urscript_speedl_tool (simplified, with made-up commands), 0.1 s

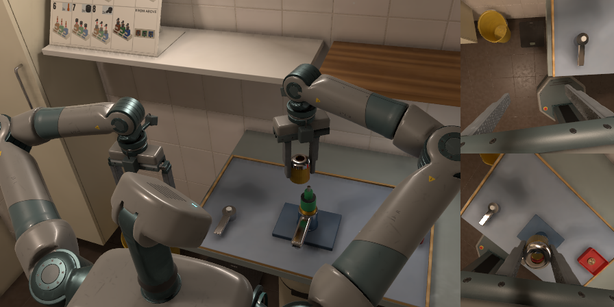R 120 751 858, -1 100 1, 98 1 18, 53. L -285 790 831, 0 100 0, 96 0 -29, 128. Camera 965, -5 62 78, 100 8 0

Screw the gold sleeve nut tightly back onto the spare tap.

right: speedl(in_tool([-0.041, 0.021, 0.053, 0.00, 0.02, -0.53]), a=5)
right: rq_move(169)
left: speedl(in_tool([0.000, 0.005, -0.001, 0.00, 0.00, 0.00]), a=5)
left: rq_move(0)
